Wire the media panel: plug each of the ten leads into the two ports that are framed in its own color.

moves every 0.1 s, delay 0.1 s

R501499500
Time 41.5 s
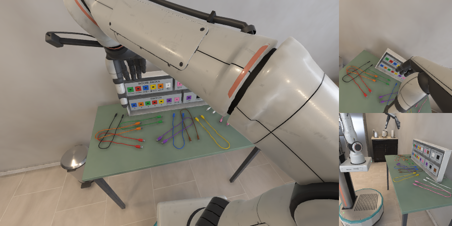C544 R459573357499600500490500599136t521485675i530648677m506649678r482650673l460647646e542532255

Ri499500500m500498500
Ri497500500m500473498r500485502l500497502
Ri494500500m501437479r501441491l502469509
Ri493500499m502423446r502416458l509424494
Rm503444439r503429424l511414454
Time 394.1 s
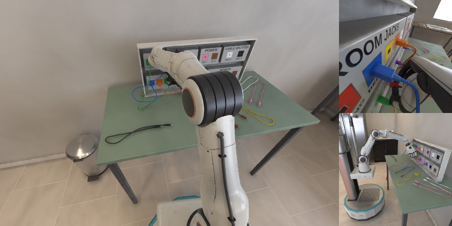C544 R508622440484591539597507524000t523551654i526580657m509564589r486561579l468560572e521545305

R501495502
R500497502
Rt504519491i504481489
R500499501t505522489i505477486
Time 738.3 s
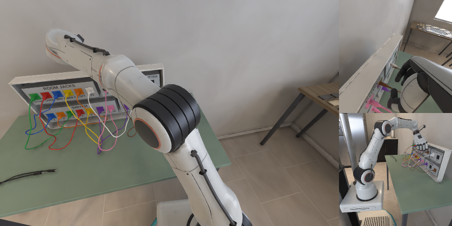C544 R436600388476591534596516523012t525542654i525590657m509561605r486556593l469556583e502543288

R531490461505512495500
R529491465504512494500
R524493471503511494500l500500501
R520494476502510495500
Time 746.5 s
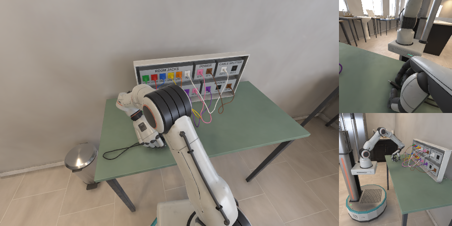C544 R490665364547587516532500405012t525543654i525590656m509561605r486557593l470556585e498558312

Ri500495500
Ri501495500
Rt500502500i501495500
Rt500502500i501495500
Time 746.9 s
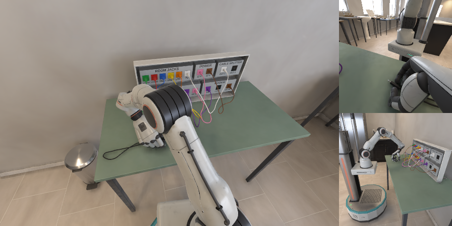C544 R490665364547587516532500405005t525547654i525585657m509561605r486557593l470556585e498558312

Rt499503500i500495500
Rt499503500i500495500
Rt499504500i500495500
Ri500498500
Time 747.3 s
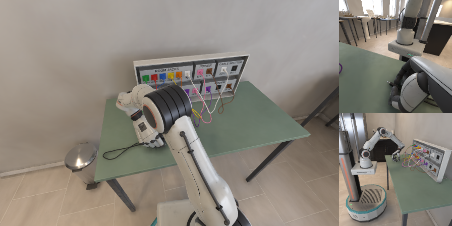C544 R490665364547587516532500405000t525550654i526579657m509561605r486557593l470556585e498558312

Rt500503499i501497498m500501499r500500499l501500499
Rt500504498i501495497m500501498r500501498l501500498
Ri501495498m500500497r500501497l501500497
R502497499t500503499
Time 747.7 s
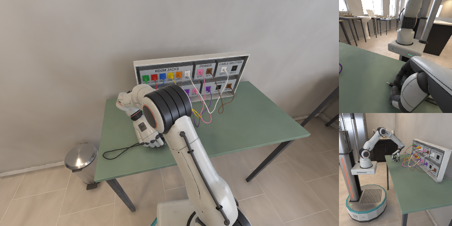C544 R490665364547587516532500405000t525551654i526578656m509562603r486557592l470556583e498558312

R501494499
R501490500t501504499m499500499r500500499l500500499
R501486500t501505498i501496498m500500498r500500498l500500498
R501482499t501506498i501495498m500501497r499501497l500501497
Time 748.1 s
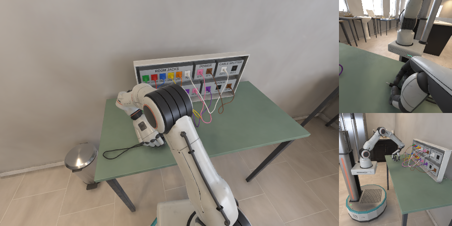C544 R490663364547587516532500405000t525551654i527577657m509562602r486557590l470556582e499557311

R501478499t501507497i501494497m500500496r499501497
R501476499m500500496r500501497l500501498
R501476499t501508497i501493497m500500497l500500498
R501480499500501499500i501492496
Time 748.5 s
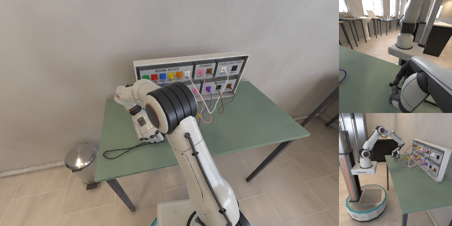C544 R490653363546587516533500405000t525552654i527577657m509562597r486558586l469557578e501554308

R501485499t501509496
R500493500t501510495i501491495l501500500
R501497500
Rt502511495i502490495m500500499r499501499l501501499
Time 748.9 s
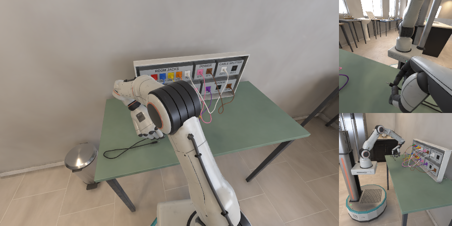C544 R490648364547587516532500405000t525552655i526577657m509562596r486558586l470557577e502553308

Ri502489494m500501497r499501497l500501498
Rt502512494l500501497
Rt502513494m500501497r500501497l500501497
R500500499i503488493m500501497r500501497
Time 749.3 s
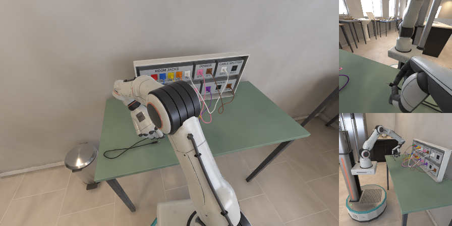C544 R490648364547587516532500405000t525552655i526576657m509563593r486559583l469558575e502553308

hold
Rt502513493m500500498r500501498l500501499
hold
hold
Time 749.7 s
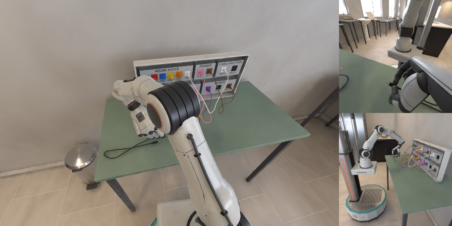C544 R490648363547587516532500405000t525552655i529576657m509564590r486560580l469559573e501553308

hold
hold
hold
R514495496500499501500
R527490492500497501500
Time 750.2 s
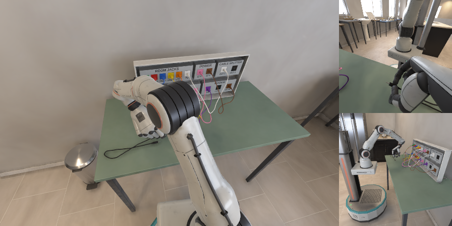C544 R490648363547587516532500405000t525552655i529576657m509564590r486561580l468560573e501553308

R537485489500497501500t502515493i500486492m500501499l501500499
R542483488500497500500t503517491i501484490
R546483488500496500500t503520489i502481488m500500499
R548485489499496500500t504521489i504481488
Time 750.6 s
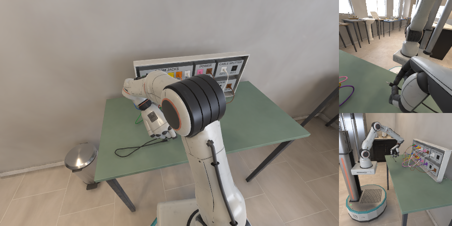C544 R506642359545587519537501407000t525552655i526576657m509564589r486561580l469560572e510545300

R549488492499496500500t504521488m500499501l500499501
R551490495499497499500i504480487r500500501l501499501
R551492497500497499500t504522488m500500502
R550495499500497499500t504523487i504479486l501500501
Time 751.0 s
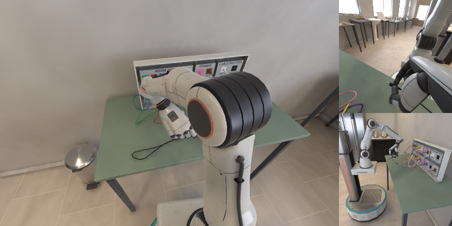C544 R530637357542588522543501410000t525552655i526576657m509563590r486560581l469559573e524537287

R551496500499497499500i505479486
R551496500499497499500
R550496500500496498500t505524486i505478485
R551496500500496498500
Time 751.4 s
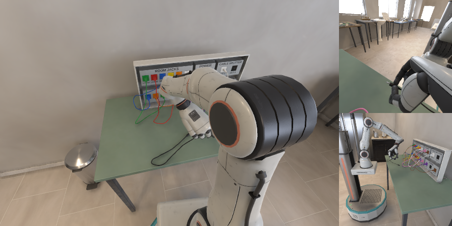C544 R552636358541588524549501413000t525552655i526576657m509564591r486560581l469559574e530534281

R550496501500497499500t505525485i505477484
R550496502500497499500
R551497502500496499500t504526484i505476484m500500499r499501499l500500499
R551497503500496499500
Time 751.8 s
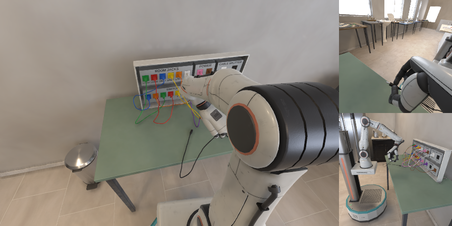C544 R573635359539588526554501416000t525553655i527576657m509564591r486561581l469559573e534533276

R551496504500496499500t504527484i505475483
R550496506500496498500
R549497508500495498500
R549498509500495499500
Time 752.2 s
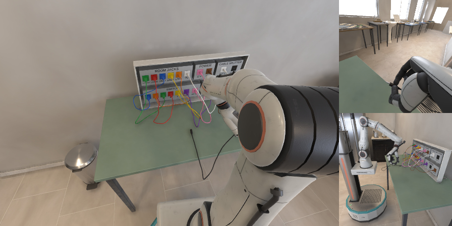C544 R595634362538588528559500419000t525553655i527576657m509564590r485561580l469559573e537533276

R549497509501495499500
R550497510501495499500
R549497510500495499500
R550497511500495499500
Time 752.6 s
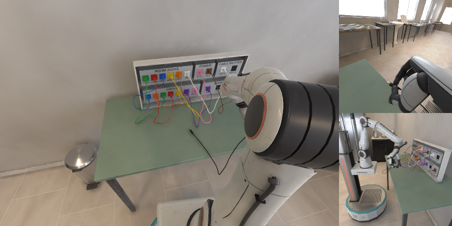C544 R613633366535588531565501424000t525553655i527576657m509564590r485561580l469559573e540534278

R549497510500495499500
R549497510500495499500
R549497511500494499500
R547496514501493499500t505528483m500500499r500500499
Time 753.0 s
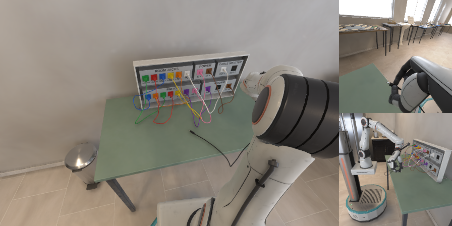C544 R637632372532589533571501430000t525553655i527576657m509564590r485561580l469559573e547536286

R542494520501490499500
R534491525500487499500
R520490529500485499500
R508489531500483499500
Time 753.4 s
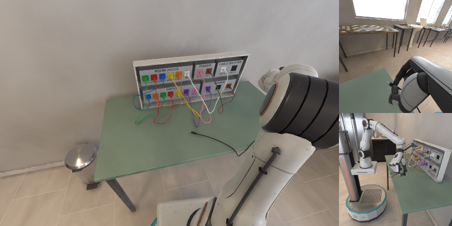C544 R651629383525589538583501444000t525553655i527576657m509564589r486561580l469559572e553539290

R500488532501482499500
R495489531501483499500
R491490532500483500500
R487492533500482500500
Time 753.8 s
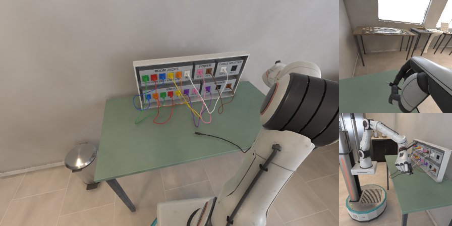C544 R649625397515589542594500467000t525553655i527576657m509564589r486561580l469559572e554539292

R480495534501482500500
R473498533501483500500
R467500532501484500500
R463503531501484500500
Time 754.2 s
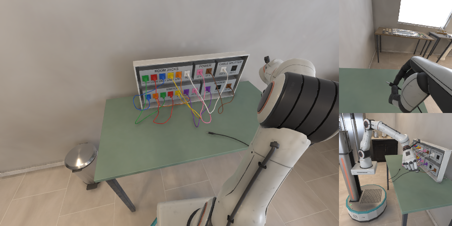C544 R638625411503590544600500492000t526553655i527576657m509564589r486561580l469559572e553540294

R460505530501485500500
R460506528501486500500
R460508527501487501500
R460510527501489501500
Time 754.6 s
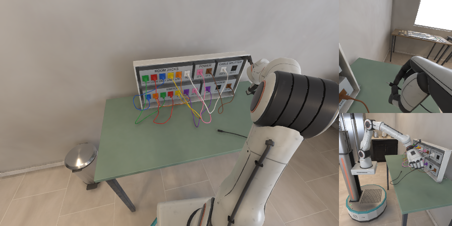C544 R620627424494589544599500513000t526553655i527576657m509564589r486561580l469559572e551540296

R459512525501491500500
R458514524500493500500t504526484i505477484l500501500
R460516521500496501500t504522487i504480487m500501499r500501498l500501499
R463517518t503519490i503483490
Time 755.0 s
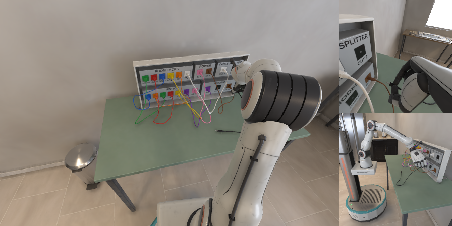C544 R602634434490590543597500522000t526553655i526576657m509564589r486561579l468560572e548543302

R469515514501499500500t503521488i504481488r500500499
R474513511l501500500
R479510509t501519490i503481488
R484507507500499501500t501515493i503485492r500501499
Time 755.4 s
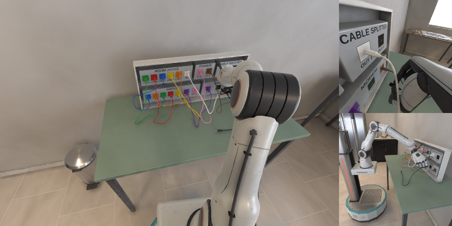C544 R590640440490589544597500523000t525553655i526576657m509565588r486561579l468560571e545545306

R492503503t501514493i503486492
R498500500r499500500
R500499499
Rm500500501
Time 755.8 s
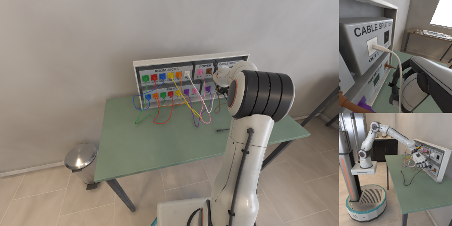C544 R588641441489589544597501524000t524552655i532575657m509565588r485561579l468560571e545545307

hold
hold
hold
R499498499
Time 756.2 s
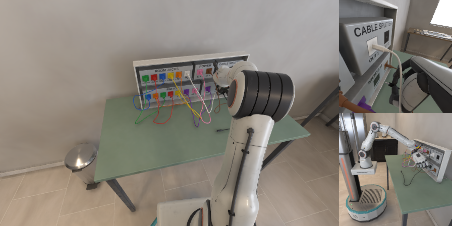C544 R588641441489589544597501524000t524552655i532575657m509565589r485561579l468560571e545545307

hold
hold
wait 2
R500501504499502499500
R499504509498504499500
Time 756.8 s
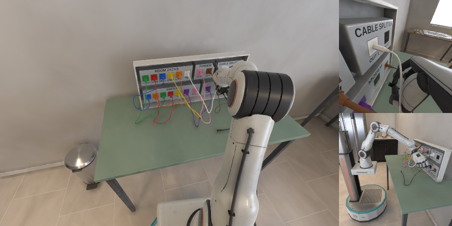C544 R588641441489589543597501523000t524552655i532575657m509565589r485561579l468560571e545546308

R497505512497504499500t503516492i498486491l501500501
R497503512498504499500t502515493i497487492
R497501510
R498500508t504518491i504483490
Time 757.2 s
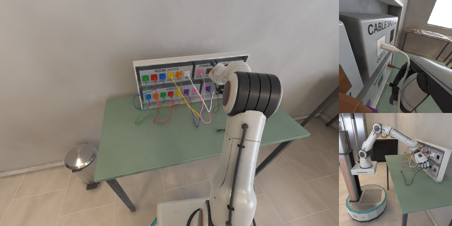C544 R587643446493591541598500518000t523552655i526576658m509565589r485561579l468560572e544550314

R499498504500500500500t503515492i503485491
hold
Rt503515493
hold
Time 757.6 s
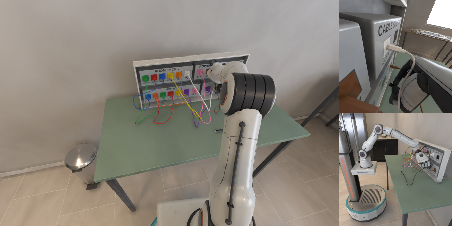C544 R587643448493591541598500517000t524552655i527576658m509565589r485561579l468560572e544551315

hold
hold
R500498501
R499497502
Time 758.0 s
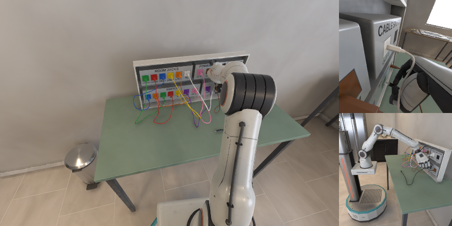C544 R587643448493591541598500517000t524553655i528576658m509565589r485561579l468560572e544551315

R498498503
R498498502
R499499502
R499499502
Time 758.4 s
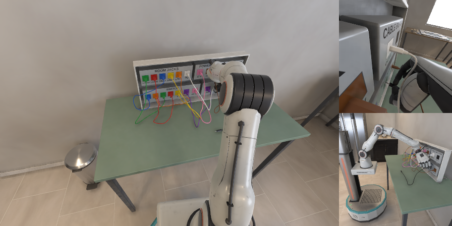C544 R586643450493591541598500518000t524553655i528576658m509565589r485561579l468560572e544551316

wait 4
R500499500
hold
R500498501t503516492i502484490
Rt503519490i502481488
